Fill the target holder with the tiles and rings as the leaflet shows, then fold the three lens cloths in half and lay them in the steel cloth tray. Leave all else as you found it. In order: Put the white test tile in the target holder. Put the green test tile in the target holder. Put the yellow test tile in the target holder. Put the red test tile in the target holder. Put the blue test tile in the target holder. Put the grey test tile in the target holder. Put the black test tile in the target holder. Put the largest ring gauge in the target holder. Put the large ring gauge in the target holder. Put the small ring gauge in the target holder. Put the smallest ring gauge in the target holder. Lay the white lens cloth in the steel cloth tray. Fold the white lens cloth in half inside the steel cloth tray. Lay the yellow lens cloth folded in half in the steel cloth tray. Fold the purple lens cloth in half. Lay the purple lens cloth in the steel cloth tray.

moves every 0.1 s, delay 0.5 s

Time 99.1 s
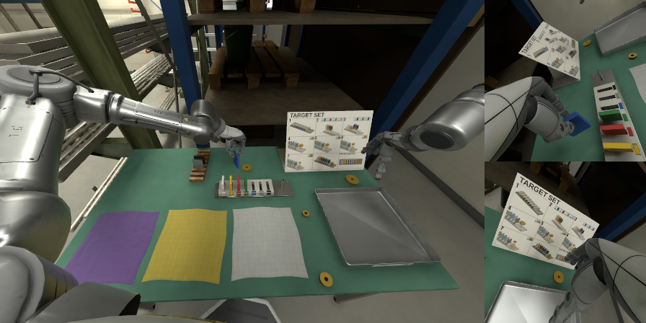C544 R607594348500600500531500595104t509490633i525612635m507613635r489613631e650534253 L495615380500600500409500460000t517461634i517441635m507451568r489453560e398533333 E510544

L519512484500512499500t502483494
L513520488500509499500t502483494e516514508
L505526494t502483494e511517506
L500526498t502483494e506518504
L498522499t502483494e505515503
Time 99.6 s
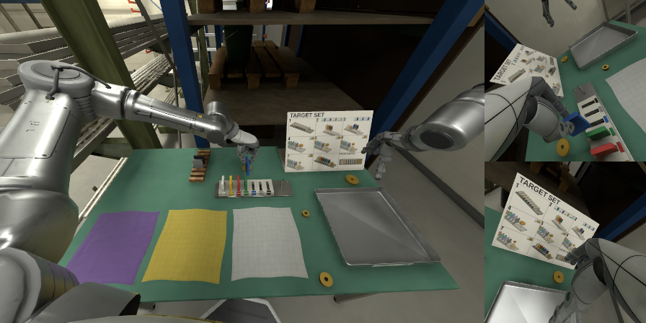C544 R607594348500600500531500595104t509490633i525612635m507613635r489613631e650534253 L507616370499600500401499486000t517461634i517441635m507451568r489453560e407533338 E510544

L498515499t502483494
L499509498500500500500t502483494
L499504498t502483494
Lt502483494
L499500499t502483494
